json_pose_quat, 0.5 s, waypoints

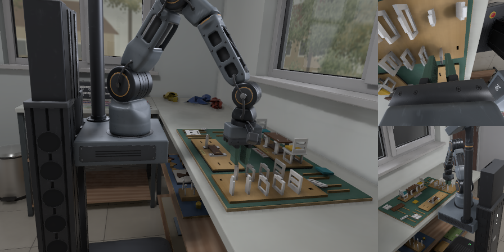R 368 -235 90, 0 0 -100, -100 0 0, 19. Base. Camera 49 -905 372, 23 94 -26, 97 -22 6
{"arm": {"position": [0.368, -0.235, 0.090], "rotation": [0.000, 0.707, -0.707, -0.001], "gripper": 0.019}, "base": [0.000, 0.000, 0.000]}

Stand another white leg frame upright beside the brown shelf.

{"arm": {"position": [0.368, -0.235, 0.051], "rotation": [0.001, 0.707, -0.707, -0.001], "gripper": 0.000}}
